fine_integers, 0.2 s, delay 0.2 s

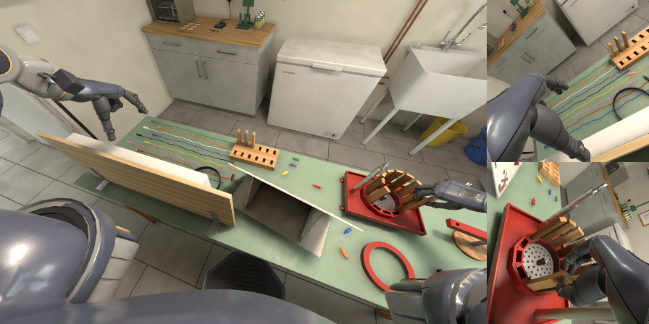R 428 -584 925, 28 -6 -96, 60 79 13, 21, tips 15 29 125, 23 65 126, 6 64 126, -10 40 62, -22 40 57. L 402 380 1172, 0 0 -100, -98 18 0, 96, tips 15 12 123, 23 -106 124, 6 -106 125, -10 -40 66, -21 -39 60. Base. Camera 104 11 1470, 58 9 -81, 15 -99 0
42834,-58400,92453,9293,27001,519,2063,1515,2892,12457,2310,6478,12602,595,6431,12564,-1014,4025,6213,-2210,3997,5736,40186,37976,117229,20159,-24064,-16,9600,1511,1229,12299,2324,-10556,12428,616,-10619,12530,-978,-4034,6595,-2142,-3934,5965,0,0,0

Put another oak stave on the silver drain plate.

44896,-56511,96166,9061,27088,565,1967,1455,2901,12458,2410,6377,12602,548,6424,12559,-1014,4040,6504,-2174,3972,5824,40190,37961,117233,20159,-24064,-17,9600,1502,1200,12308,2310,-10567,12423,621,-10620,12530,-980,-4037,6590,-2122,-3943,5961,2,-7,3
